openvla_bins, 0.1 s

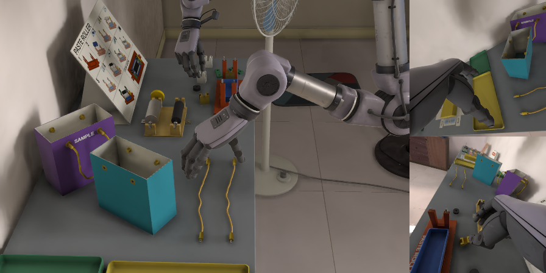R -17 -216 1917, 30 85 43, -43 52 -74, 31, tips 15 24 124, 22 69 126, 5 70 125, -11 40 65, -27 38 59. L 20 54 1241, 3 82 57, 98 -14 15, 96, tips 15 12 123, 26 -105 124, 5 -106 125, -16 -106 122, -40 -102 103. Base. Camera 1041, -3 -82 -57

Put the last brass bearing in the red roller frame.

127 131 129 128 117 119 82 128 128 128 128 128 128 128 128 128 128 128 128 128 128 128 128 128 128 128 128 128 255 128 128 128 128 128 128 128 128 128 128 128 128 128 128 128 128 128 128
